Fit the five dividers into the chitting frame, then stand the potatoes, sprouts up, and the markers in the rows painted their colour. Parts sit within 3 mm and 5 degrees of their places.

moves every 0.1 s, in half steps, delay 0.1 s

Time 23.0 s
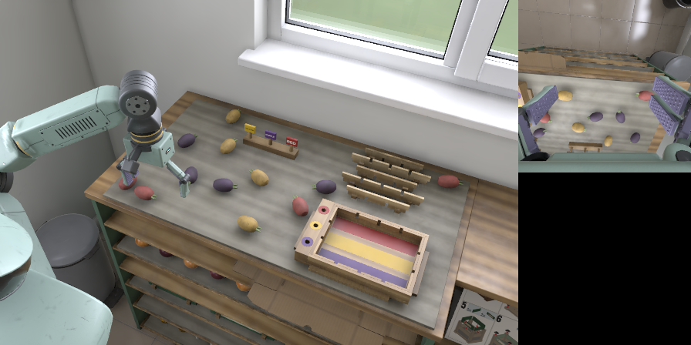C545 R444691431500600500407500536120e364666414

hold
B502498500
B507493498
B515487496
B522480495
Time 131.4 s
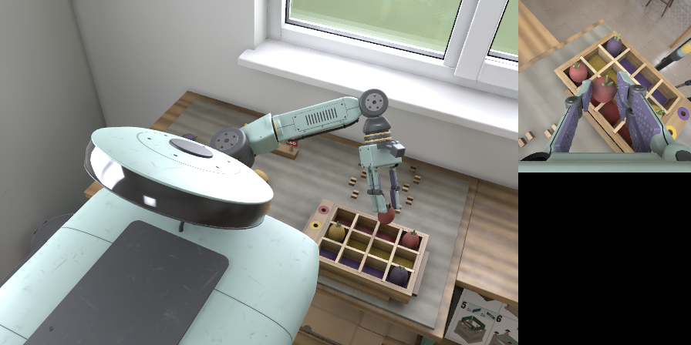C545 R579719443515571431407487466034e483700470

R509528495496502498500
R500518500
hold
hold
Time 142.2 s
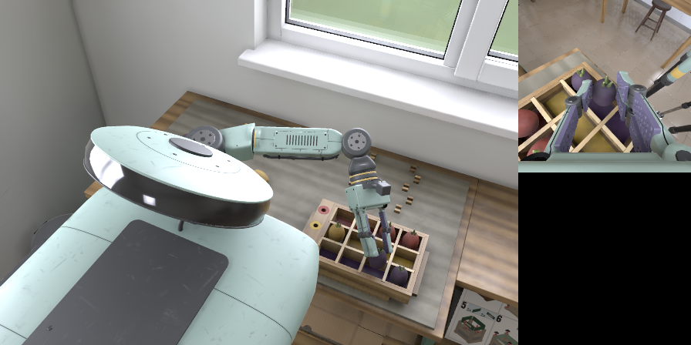C545 R569724416519559421406486468034e467697468

R497530501498502495500
R499538502
R499538502501500498500e497516501
R500528500e496506500
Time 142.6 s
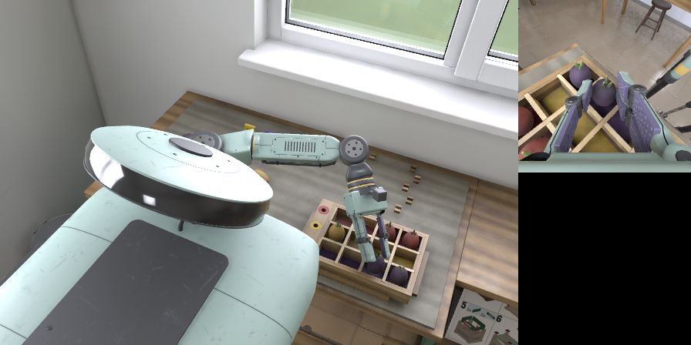C545 R568731416519557420406488469034e467702469

R500516500e500504500
Re500502500
hold
hold
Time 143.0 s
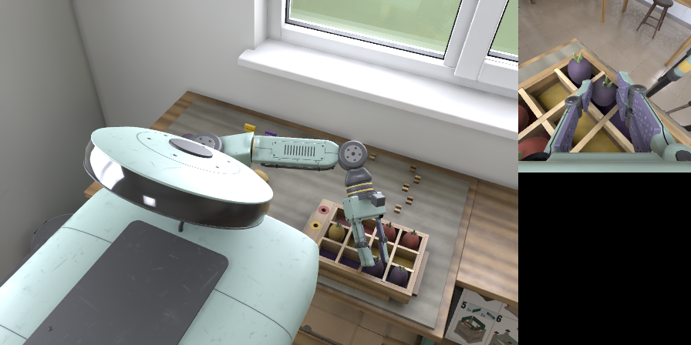C545 R568734416519558421406489469034e466703469

hold
hold
R500500500500500500510
hold
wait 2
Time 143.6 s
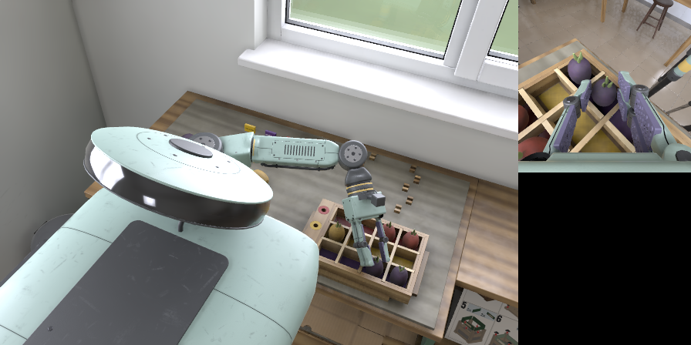C545 R568734416519558421406489469041e466703469

R500488500
R500466500
R489454504502498501500
R470458513508496502500
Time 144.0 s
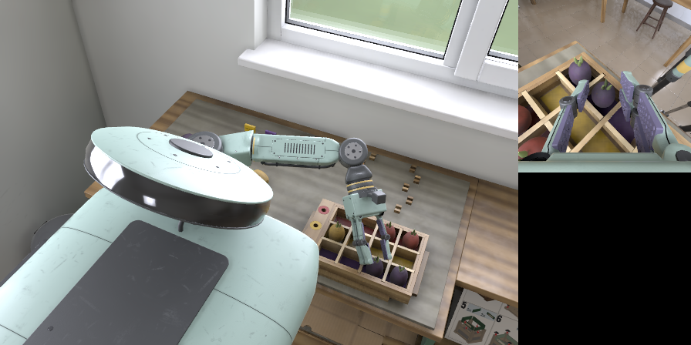C545 R568730416519558421406489469044e466702469

R445470523517492506500e439448474
R419488533524488509500e413442460
R405500540528486511500e401446448
R401504543530486512500e402454440
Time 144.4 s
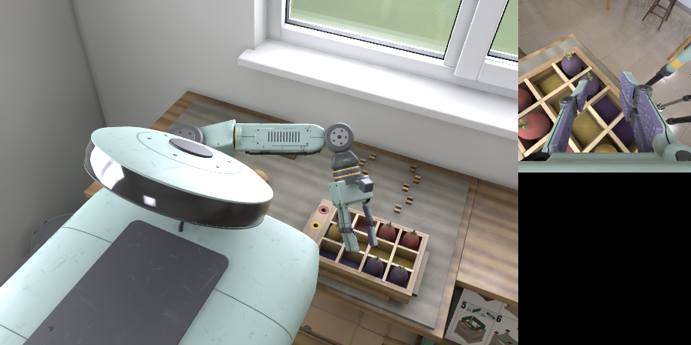C545 R557724421522568430408490461044e453692463

R400504540531486514500e410456432
R398506541530486516500e413458425
R399506542530486516500e423472427
R397504543529486518500e428500436
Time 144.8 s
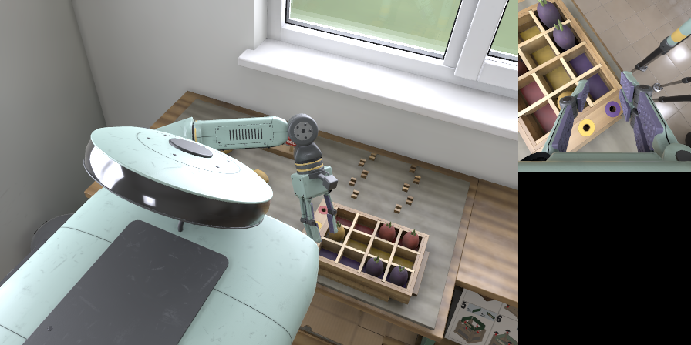C545 R535725430522584450414492449044e433682448

R399504542528486520500e437506440
R399504544528484520500e442494429
R397504543528484521500e449484424
R397504543527484523500e456482423
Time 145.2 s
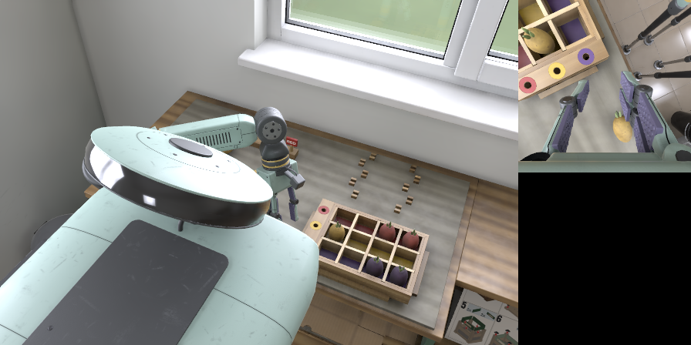C545 R513726440515595472422494437044e417682433

R399504542525484522500e464486426
R399502544525484522500e467490428
R397502543526484525500e472490432
R395504542525484527500e479490435
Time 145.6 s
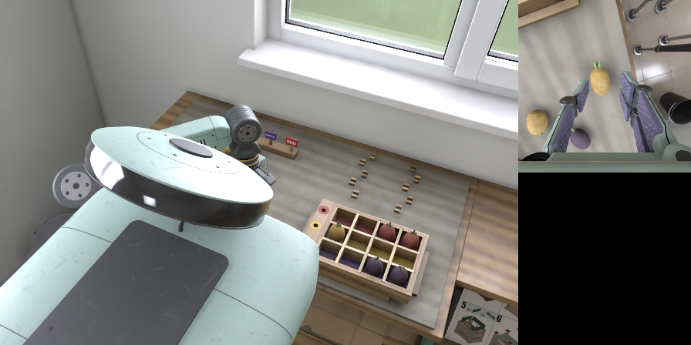C545 R491727449502600492432495427044e408679416

R398504541523484526500e484492440
R397502543522482528500e487492446
R397502543522482528500e491492452
R397502543520482529500e490502465
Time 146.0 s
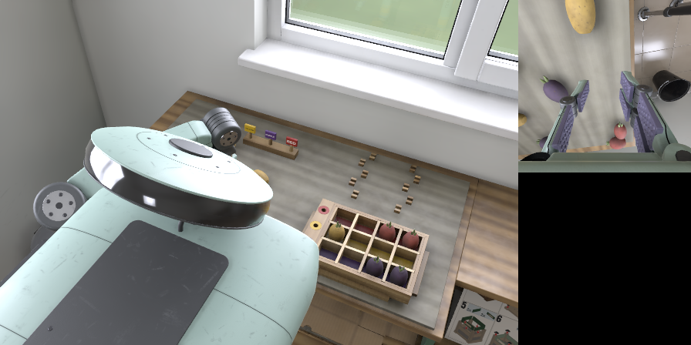C545 R468727458483598508443497418044e404678403

R397502543520482529500e492506474
R399502542520484529500
R400502540517484530500e496504485
R403504539515482529500e496508494
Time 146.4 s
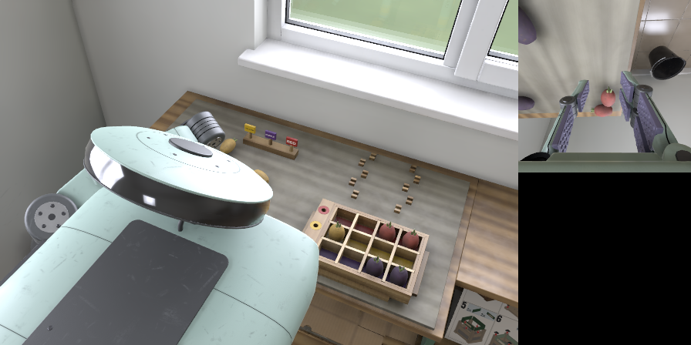C545 R445728467461590518454499411044e402678395

R424512531511486523500
R461520517507494514500
R488518508504498506500
R499510502
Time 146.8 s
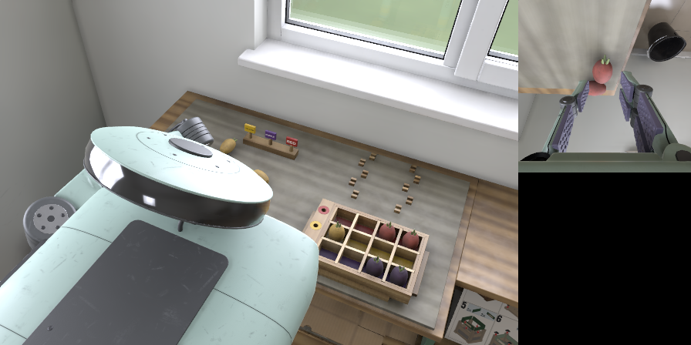C545 R429730473446581521464499407044e401680394

hold
hold
hold
R497520503500500500506
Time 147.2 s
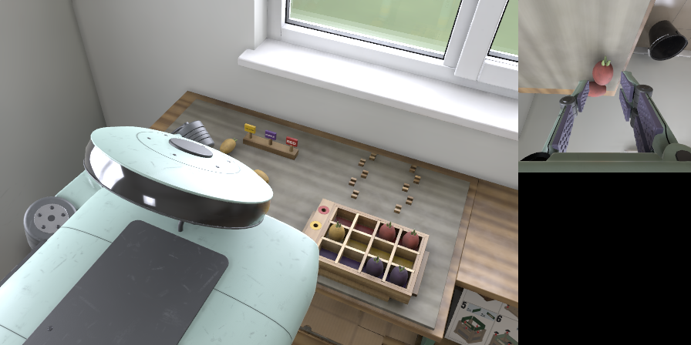C545 R429731473445581521464500407044e401680394

R493538506
R491546505500502500500
R492542503
R492532503
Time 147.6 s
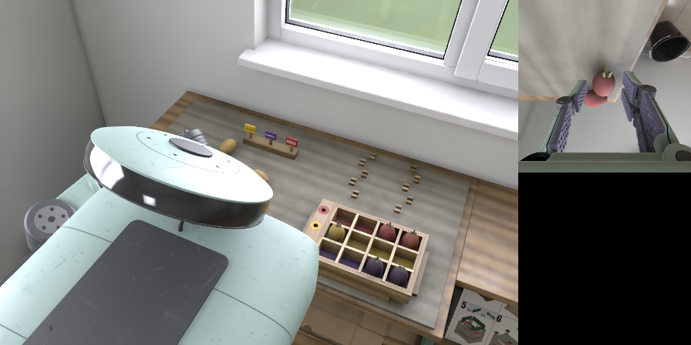C545 R428739474445581522463500407050e400683395

R494522504
R497510503
R498502499
hold
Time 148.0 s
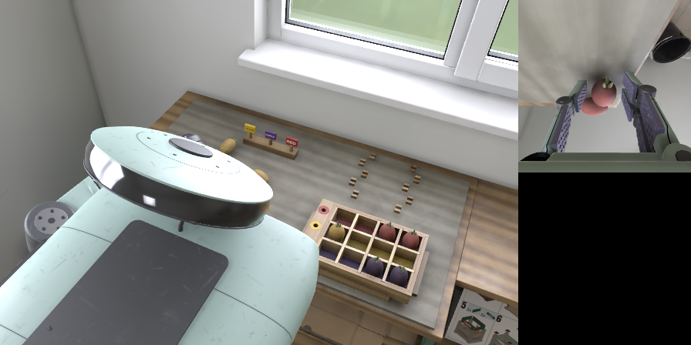C545 R427743475445581522463500407050e399685395

R500500500
hold
hold
R500500500500500500476
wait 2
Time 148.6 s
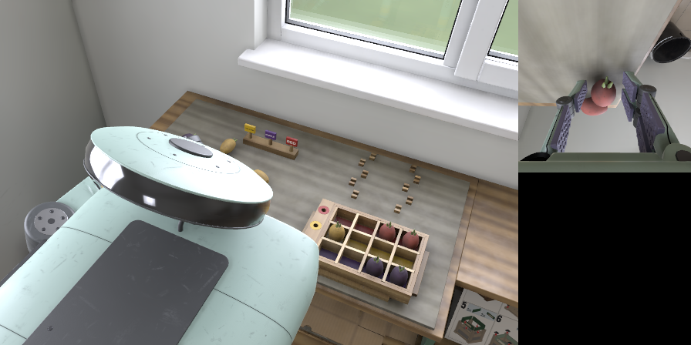C545 R427743475445581522463500407049e399685395

hold
hold
hold
hold
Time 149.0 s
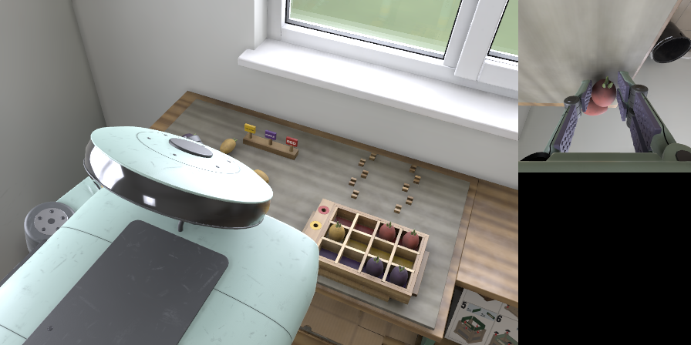C545 R427743475445581522463500407036e399685395

hold
R500486500
R500464500
R510448498499500497500
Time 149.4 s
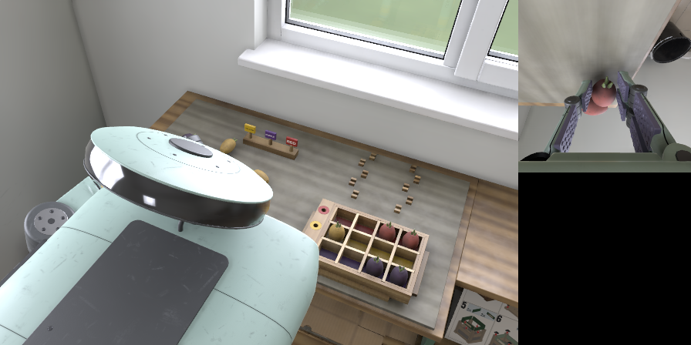C545 R427742475445581522463500407035e399684395

R524446496495500491500
R547454493491500485500e507490519
R570468491488500479500
R588480485486502474500
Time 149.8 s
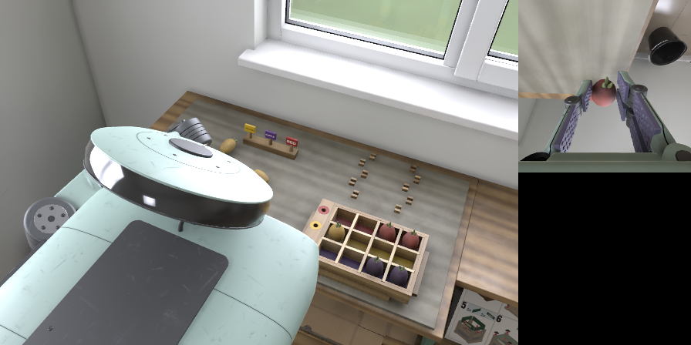C545 R432731474451585519463499407035e401681395

R600488484484502468500
R607490483483500466500
R609492484481500465500
R609492484481500465500
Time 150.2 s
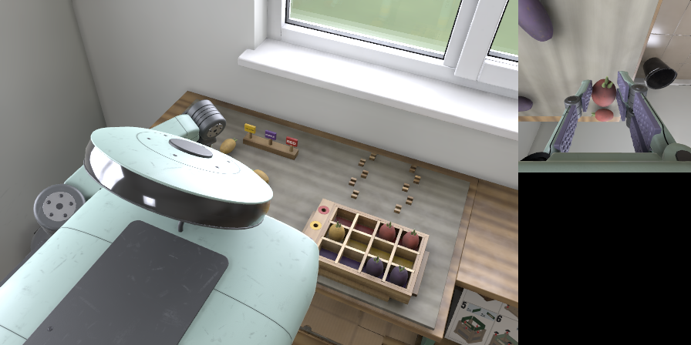C545 R453727470471595509462497408035e403681406

R609490482481500465500
R609490482482500463500
R609490484482500463500
R609490484481500465500
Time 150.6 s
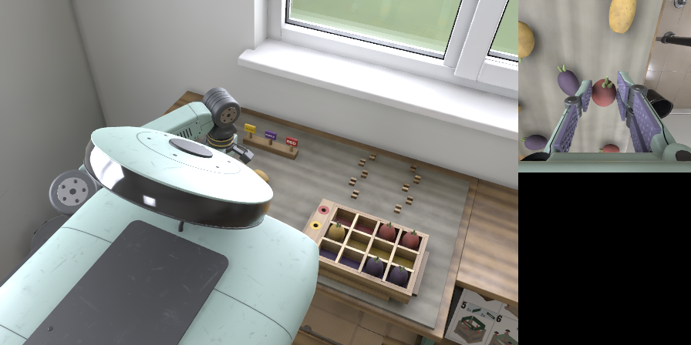C545 R477725466497600495460494408035e407683418

R609490482481498465500e522520552
R609490482481498465500e521524549
R609490482481498465500e525530551
R611490483481498465500e527536552
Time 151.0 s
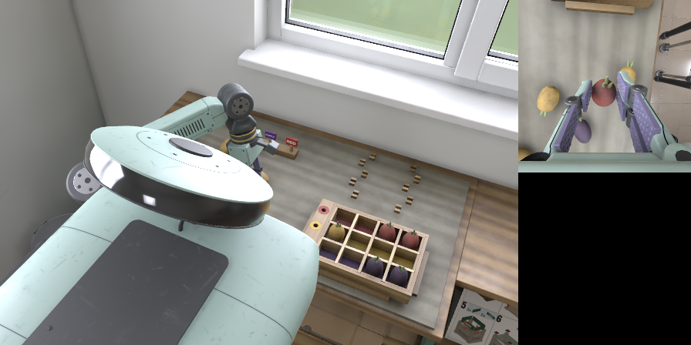C545 R501723462522596482459492409035e412688429

R610490485481498465500e528538550
R611488483481498465500
R609488484481496465500
R609488484481496465500
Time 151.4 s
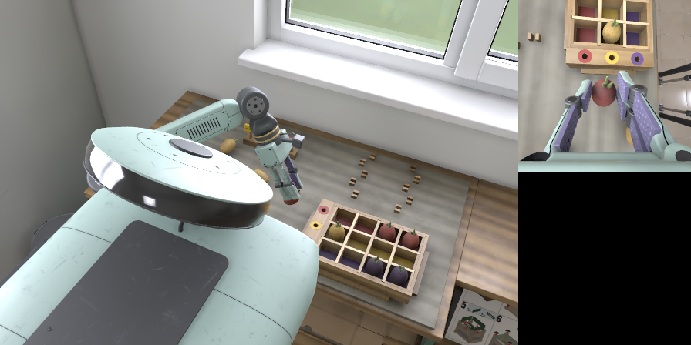C545 R525720458545584469457489410035e419695441

R607490483481496465500
R595498484482496467500
R577516487486496474500
R550530492490498482500
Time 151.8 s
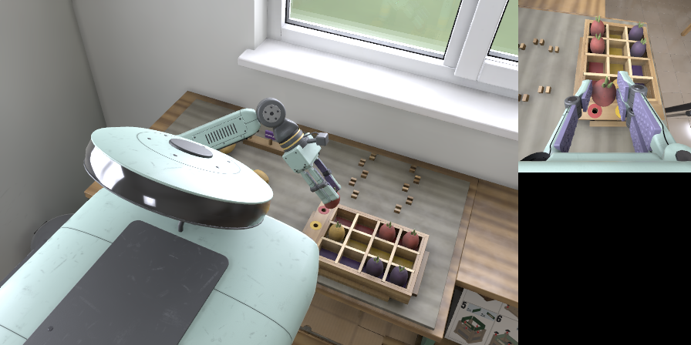C545 R547718455564566459457487411035e427706450

R523534497
R507528499
Re496498498
hold
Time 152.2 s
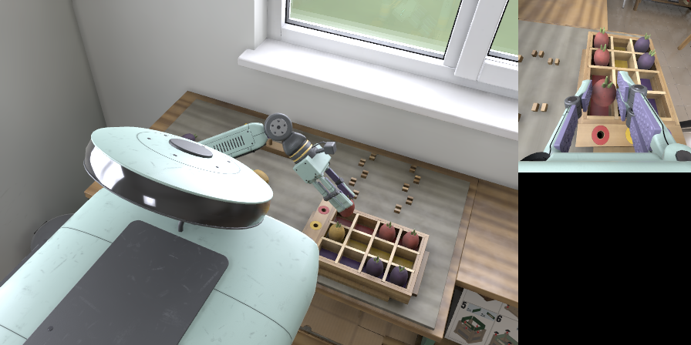C545 R554724454569558457456487411035e429714453

hold
hold
R497514501501500498500
R497530503502500496500
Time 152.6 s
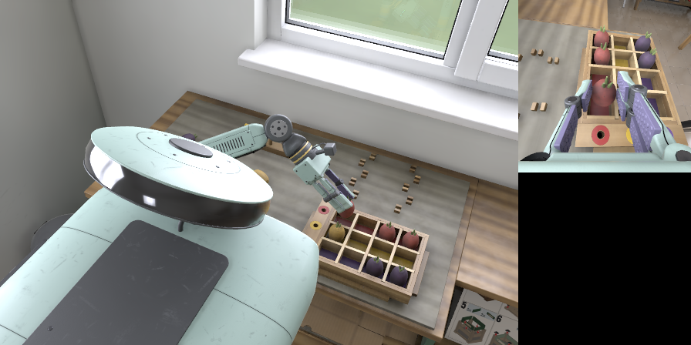C545 R554725454569559457456487411035e429713452

R499538502
R500538500
R498528499
R498514499
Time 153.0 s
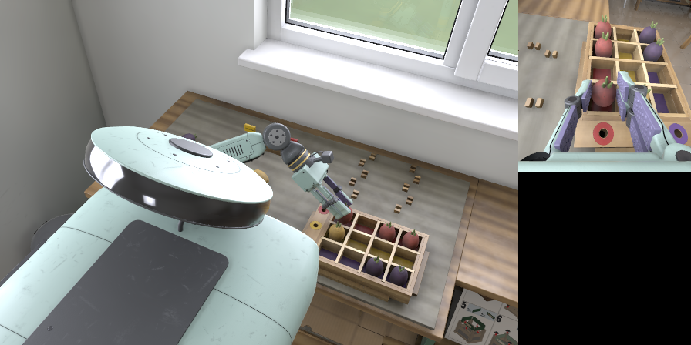C545 R553732454570558458456488411035e427718451

R500506500
hold
hold
hold
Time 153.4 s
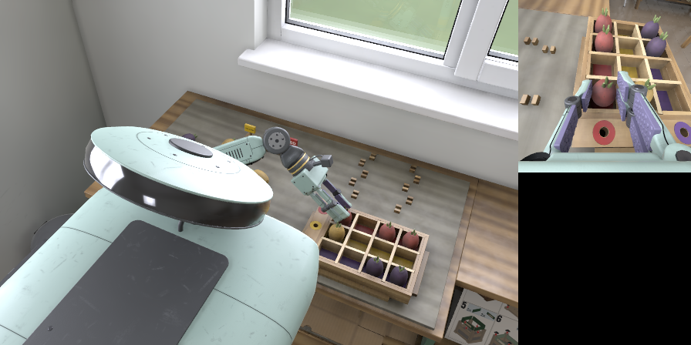C545 R553734454570558458456488411035e427719451

R500500500500500500510
R500500500500500500509
hold
hold
hold
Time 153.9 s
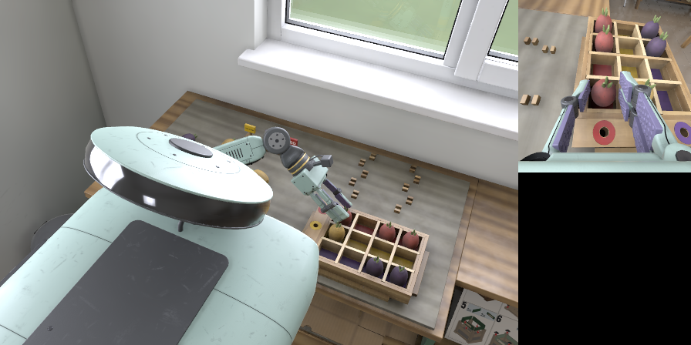C545 R553734454570558458456488411044e427719451

hold
R499488502
R499468502
R483464512502504501500
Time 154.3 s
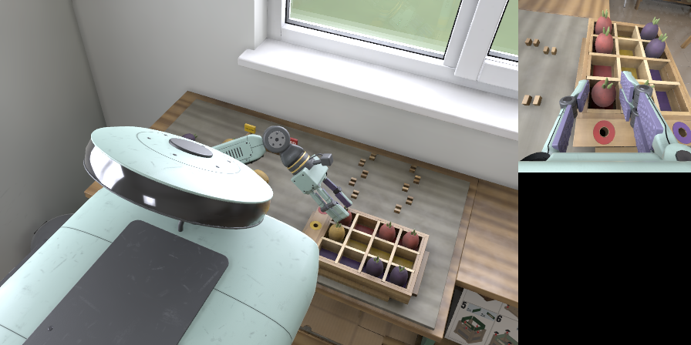C545 R553732454570558458456488411044e427719451

R456476533504512502500
R435490551505516503500
R424496560507518503500
R423500562507520503500
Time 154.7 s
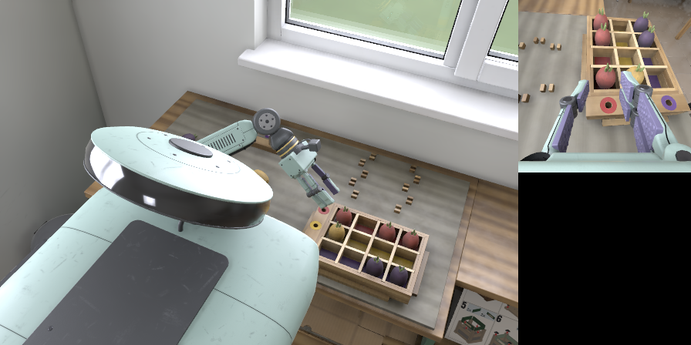C545 R542728462565560454449490415044e426717450

R421502563507520503500e498490499
R420504564507520503500
R421502563509518504500
R421502563509518504500
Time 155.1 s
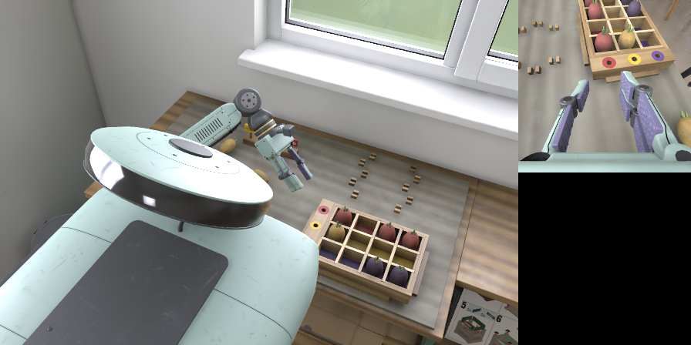C545 R525728476557564449437494423044e426717450

R418502564509520504500e510476511
R421502563509520504500
R423502562509520504500e511428505
R424504560508518502500e512408503
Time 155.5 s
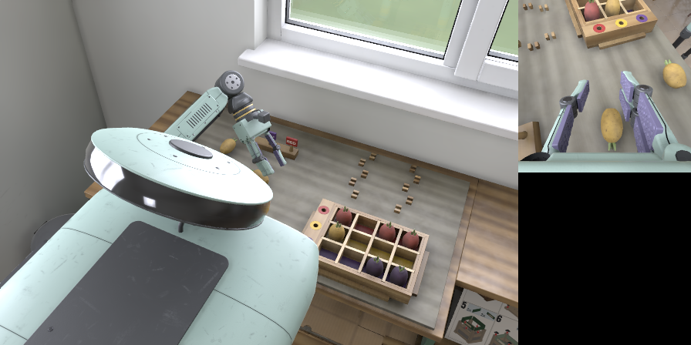C545 R508728490548568445427498432044e428713452

R425504558508516502500e520418505
R447512544508512502500e520446505
R471520524505508503500e514472504
R490518507e503492499
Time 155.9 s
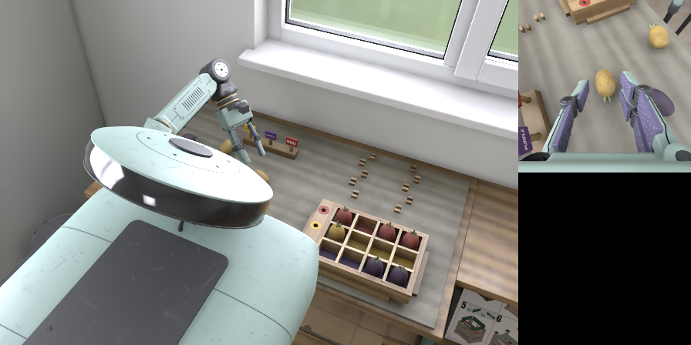C545 R494730501542571444420501440044e432697453

R499510502e499498497
hold
hold
hold
R502518496500500500506
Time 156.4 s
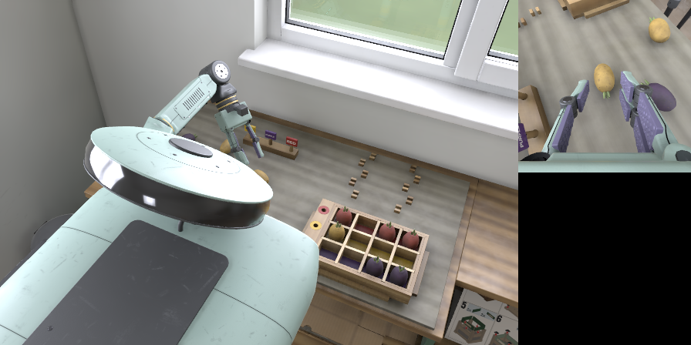C545 R494732501541572444419500441044e432696453

R505536494
R506544492
R506540492
R506532492
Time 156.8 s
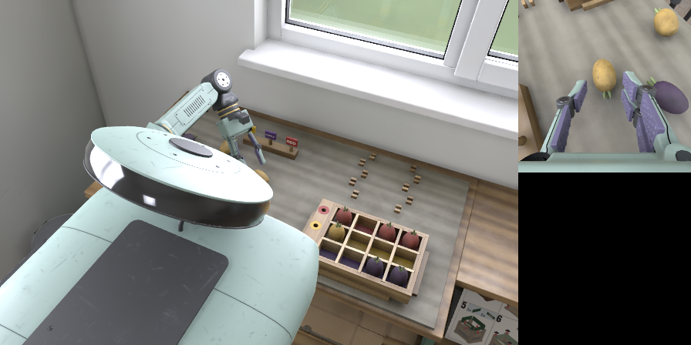C545 R495739500541572444419500441050e431699453

R505522494
R502510496
hold
R500500500
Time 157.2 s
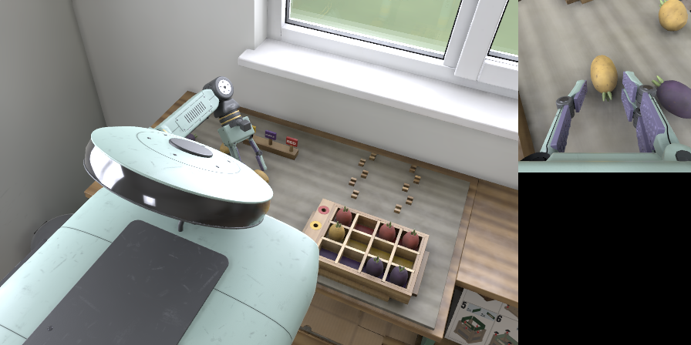C545 R496743499541572444419500441050e430702452

hold
R500500500500500500476
hold
hold
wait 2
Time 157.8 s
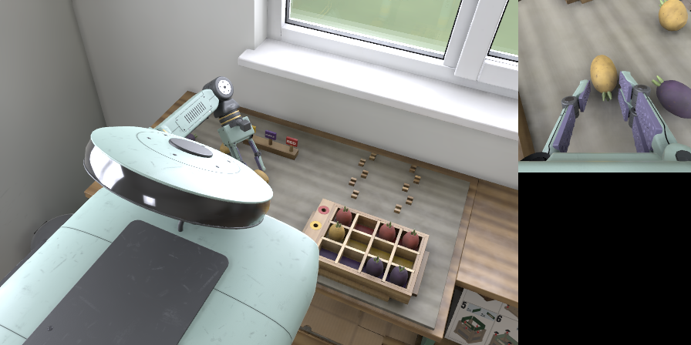C545 R496743499541572444419500441037e430702452

hold
hold
hold
R500496500500500500490
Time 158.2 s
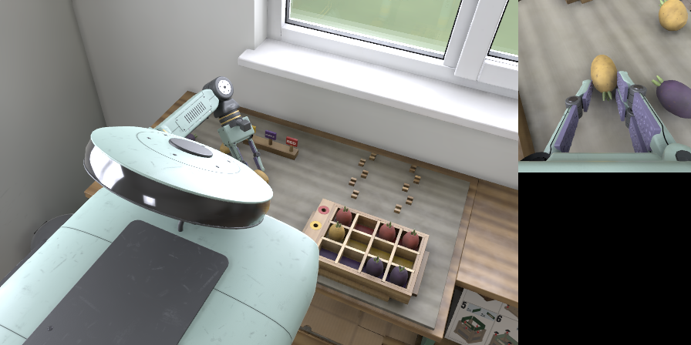C545 R496743499541572444419500441033e430702452

R503480499500498500500
R506462496501496503500
R514456489506490507500e489462482
R524462480509482509500e478452470
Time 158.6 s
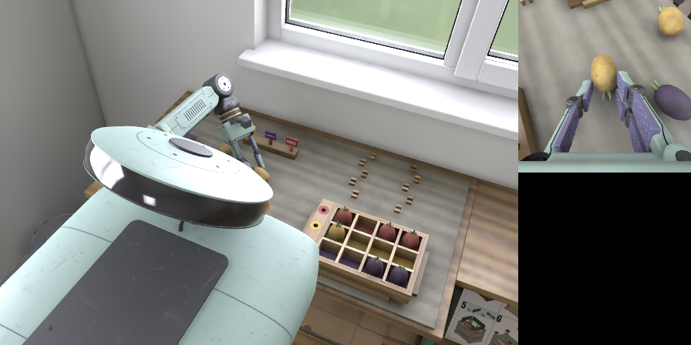C545 R496739498541573445420500440033e430699452

R532472473512476512500
R538480469513472515500
R541484468514470517500
R542484466513470519500e491456472
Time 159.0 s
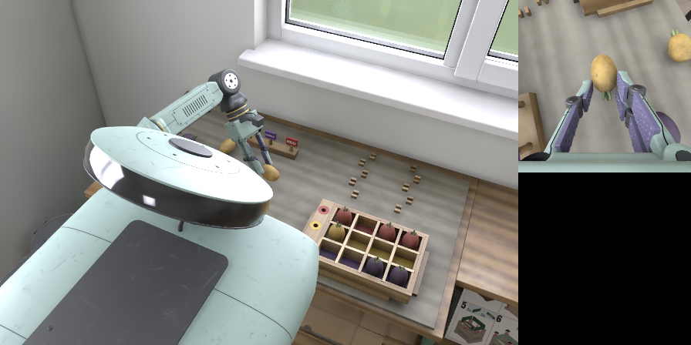C545 R503732493542581459432498427033e425688444

R542484466511472520500e493476481
R542482466511470520500e496488489
R542482466509470519500e503492499
R540484466508470521500e512492508
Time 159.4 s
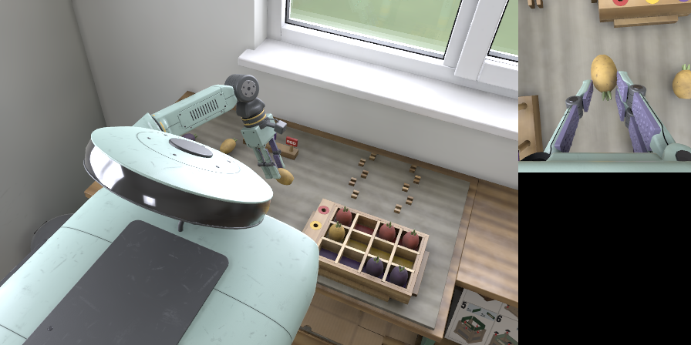C545 R512729485536590476450497413033e423682440

R540484466505470522500e521490516
R540484466505472522500e529490522
R542482466503472521500e538490528
R542482466503470523500e546490534
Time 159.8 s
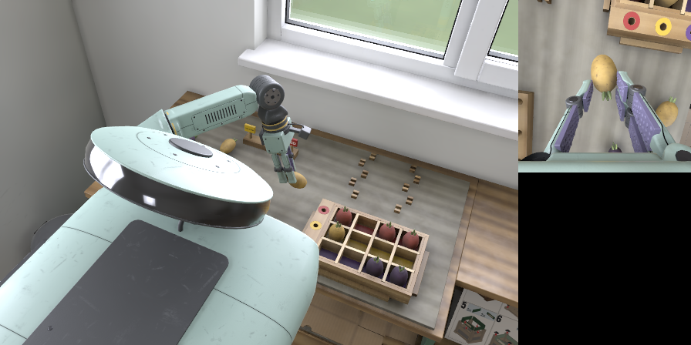C545 R521725478524596488471495404033e427679443

R541482464501470522500e555492538
R540484466500472524500e559490538
R540484466498472523500e568482534
R543484465498470523500e572480531
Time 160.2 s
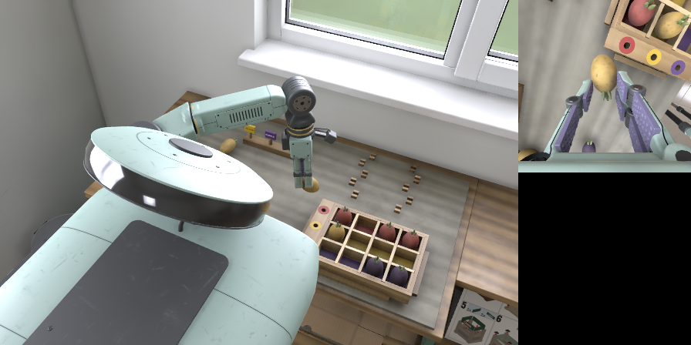C545 R530721470509599493494494400033e439677450

R541482464496470522500e575474523
R541482464494470523500e576478522
R541484464493472521500e575488523
R541484464493472521500e574484516
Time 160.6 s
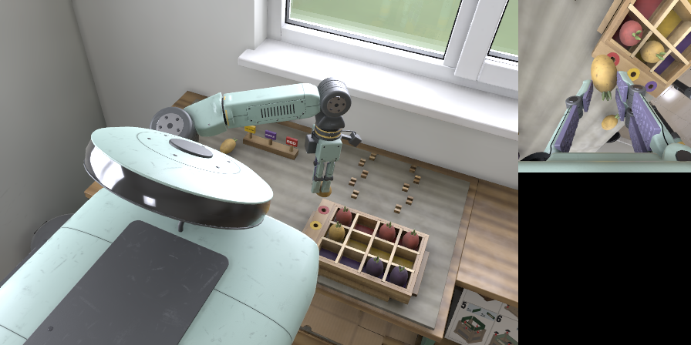C545 R539718462493599490518492402033e455672456

R541482464492472523500
R542482462490472522500e573488509
R541484464489472519500e568508516
R540484466487472518500e564504510
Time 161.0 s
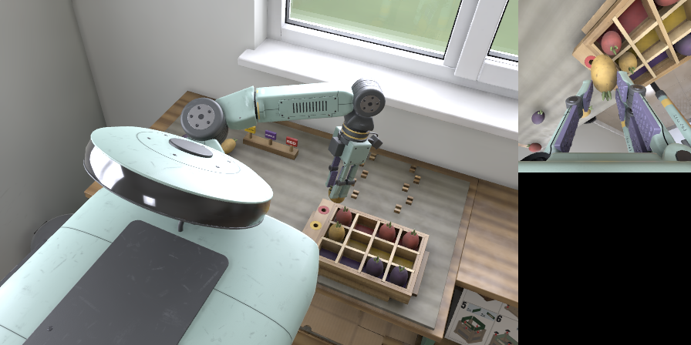C545 R548714454479596481540491409033e472669459

R541482464485472517500
R542482462485472517500
R542482462484472517500e555504501
R542482462483472514500e552524511
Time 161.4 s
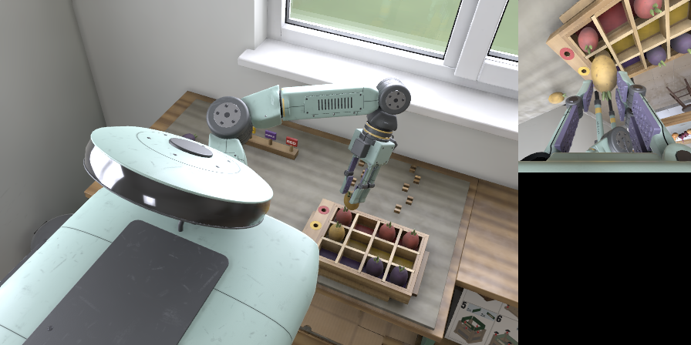C545 R557710446472590466560489421033e485668460

R541484464483474514500e546526510
R540488466483474514500
R537496467482476511500
R534502469483478508500
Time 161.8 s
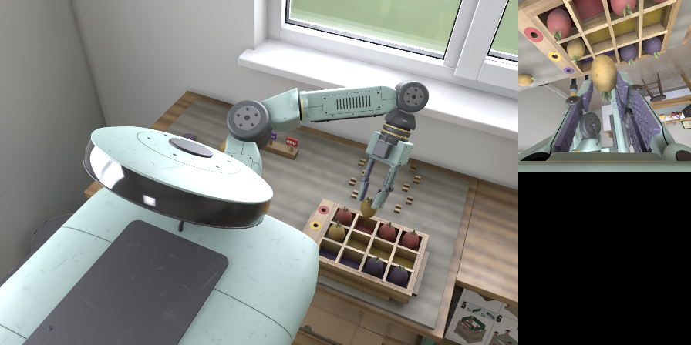C545 R566707438470581449576488436033e495672461

R530512474486480507500
R525522479489484506500
R522534481489486504500
R516542485490488502500
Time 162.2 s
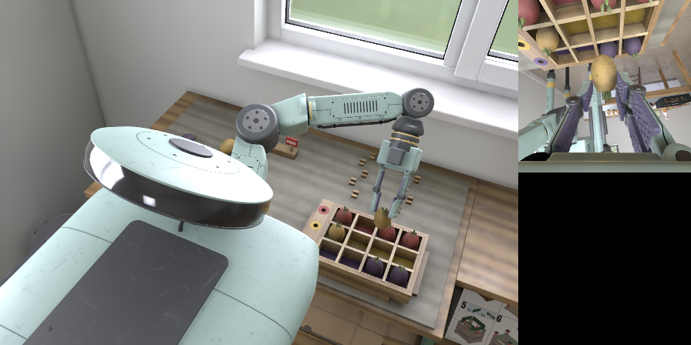C545 R573709432474573437585486449033e499676462

R511550490493492501500
R507556494497494503500
R506548496
R503534499
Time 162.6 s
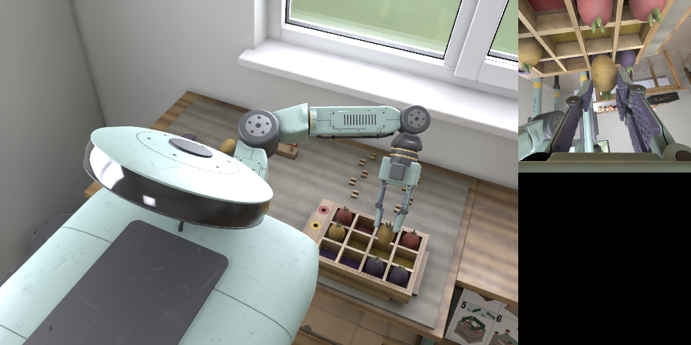C545 R576720429477569431589486456033e500682464

R500516500
hold
R500500500
hold
R500502500
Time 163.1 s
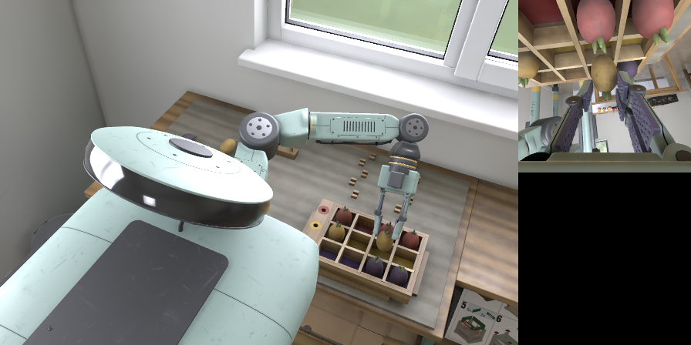C545 R576725429477569431589486456033e500684465

R499514502499506502500
R499528502500510504500
R500536500501508503500
R500538500502504501500
